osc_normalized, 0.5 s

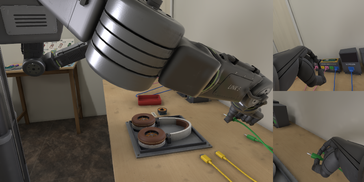R 527 -318 82, -1 51 -86, 100 3 0, 2, tips 15 28 90, 16 47 92, 6 38 53, -8 36 47, -18 35 43. L 478 265 207, 62 -24 -74, -76 -42 -50, 12, tips 14 -22 91, 14 -56 92, 6 -36 62, -8 -34 55, -18 -32 50. Base. Camera 60 -696 343, 39 87 -29, 91 -42 -4

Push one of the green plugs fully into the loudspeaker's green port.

[-0.137, 0.034, 0.068, 0.000, 0.000, 0.000, 0.99, 0.001, 0.001, 0.001, 0.000, -0.005, -0.002, 0.000, 0.000, 0.000, 0.000, 0.000, 0.000, 0.000, 0.000, 0.000, 0.000, 0.000, 0.000, 0.000, 0.000, 0.000, 0.71, 0.000, 0.000, 0.000, 0.000, 0.000, 0.000, 0.000, 0.000, 0.000, 0.000, 0.000, 0.000, 0.000, 0.000, 0.000, 0.000, 0.000, 0.000]
